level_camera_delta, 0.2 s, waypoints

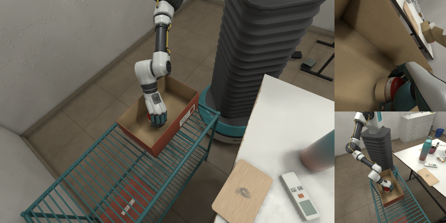R -117 693 404, -30 94 -14, 59 6 -81, 55, tips 15 9 124, 21 80 126, 5 79 126, -12 73 121, -27 75 109. Camera 728, -8 84 53, 100 10 0

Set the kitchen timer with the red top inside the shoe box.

R501504500500500500485t501518498i500490499m500493499r500500500l500500500
